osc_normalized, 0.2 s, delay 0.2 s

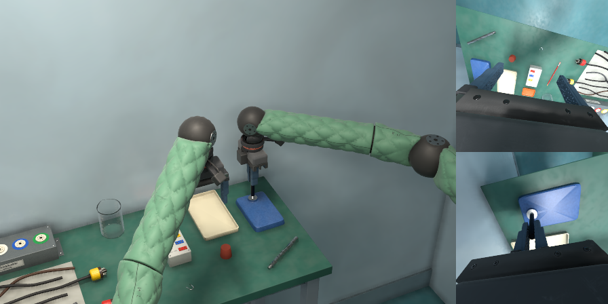R 933 186 95, 0 0 -100, -100 -2 0, 11. L 683 438 275, 0 0 -100, 0 100 0, 110. Camera -558 855 1364, 76 -30 -58, -38 -92 -2

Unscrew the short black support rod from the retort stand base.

[0.001, -0.004, 0.001, -0.001, 0.000, 0.653, 1.00, 0.002, -0.003, 0.000, 0.000, 0.000, 0.000, -1.00]
